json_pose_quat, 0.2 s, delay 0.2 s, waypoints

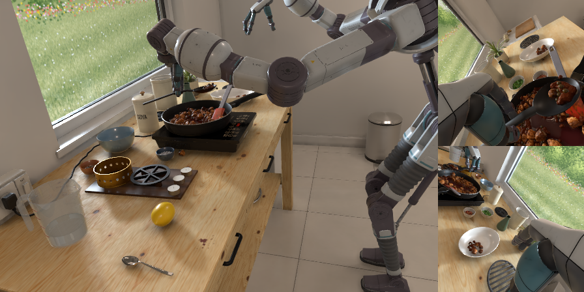R 681 -366 1214, 0 0 -100, 82 58 -1, 119, tips 21 -14 152, 30 130 154, 6 130 155. L 862 327 1097, 3 2 -100, -37 93 1, 13, tips 21 -38 153, 30 -71 155, 6 -72 154. Base. Camera 260 1503 1461, 33 -84 -43, -94 -32 -10
{"right": {"position": [0.681, -0.366, 1.214], "rotation": [0.001, -0.461, -0.887, 0.003], "gripper": 0.119, "thumb": [0.021, -0.014, 0.152], "index": [0.030, 0.130, 0.154], "middle": [0.006, 0.130, 0.155]}, "left": {"position": [0.862, 0.327, 1.097], "rotation": [0.018, -0.187, 0.982, 0.008], "gripper": 0.013, "thumb": [0.021, -0.038, 0.153], "index": [0.030, -0.071, 0.155], "middle": [0.006, -0.072, 0.154]}, "base": [0.000, 0.000, 0.000]}

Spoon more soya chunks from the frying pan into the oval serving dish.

{"right": {"rotation": [0.001, -0.461, -0.887, 0.002]}, "left": {"position": [0.860, 0.334, 1.104], "rotation": [0.019, -0.273, 0.962, 0.001], "gripper": 0.000, "thumb": [0.024, -0.055, 0.148], "index": [0.029, -0.058, 0.150], "middle": [0.007, -0.069, 0.153]}, "base": [0.000, 0.001, 0.000]}
